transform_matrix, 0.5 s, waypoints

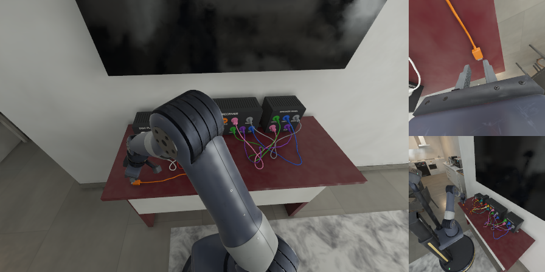R 418 406 56, 6 37 -93, -99 16 0, 31. Base. Head -6 46. Camera 21 147 676, 69 -7 -72, -10 -100 0
matrix: -0.148 -0.987 0.064 0.418 -0.916 0.161 0.369 0.406 -0.374 -0.004 -0.927 0.056; gripper: 0.031
base: 0.000 0.000 0.000
head: -0.100 0.798

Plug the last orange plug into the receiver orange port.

matrix: -0.082 -0.996 0.035 0.411 -0.923 0.089 0.374 0.403 -0.376 -0.002 -0.927 0.014
